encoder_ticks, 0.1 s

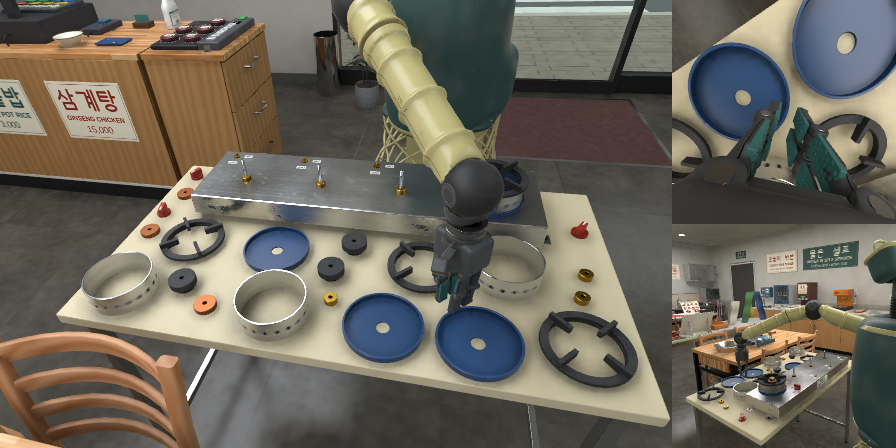R joints 112 -19 41 52 -34 -66 79, 840 299 69, 0 0 -100, -49 -87 0, 19. Torso joints 525. Base. Camera 1388 390 665, -67 -40 -62, -47 88 -6
3321,1829,2513,2643,1659,1293,2943,19,525,0,0,2048

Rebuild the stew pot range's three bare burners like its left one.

3315,1828,2508,2645,1659,1300,2943,19,525,0,0,2048
